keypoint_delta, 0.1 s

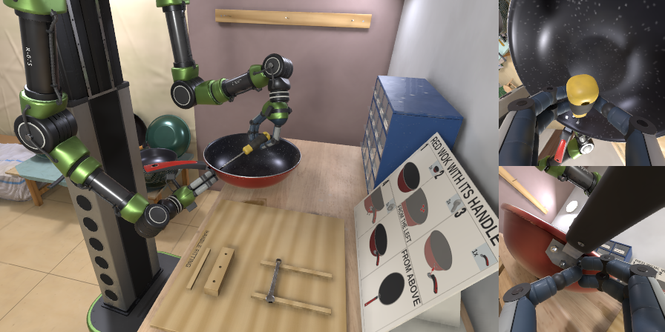R -96 497 830, 77 -41 49, 22 -56 -80, 0, tips 0 -8 129, 12 8 131, -12 2 128. L 39 428 926, -42 91 7, 62 34 -71, 25, tips 0 21 144, 12 -21 145, -12 -21 146. Base. Camera 1439, 1 49 87, 100 -2 0

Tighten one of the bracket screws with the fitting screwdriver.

R500500500500502504502497497t500506497i500492495m500499500 L500500500491494510509504489t500473488i500522492m500523491 B500500500
